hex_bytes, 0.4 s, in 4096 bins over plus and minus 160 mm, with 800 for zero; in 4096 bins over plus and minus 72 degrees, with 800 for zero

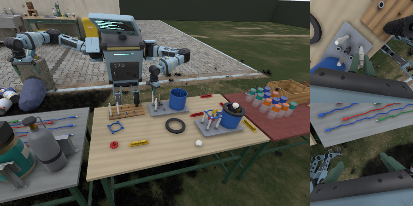R -914 504 996, 0 100 0, -97 0 -23, 110. L 15 671 1049, -1 100 -1, -67 0 74, 15. Base. Camera 833, 3 59 80, 100 -4 0

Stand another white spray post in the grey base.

8008008008008008000007B47E6847800800800E87800800800
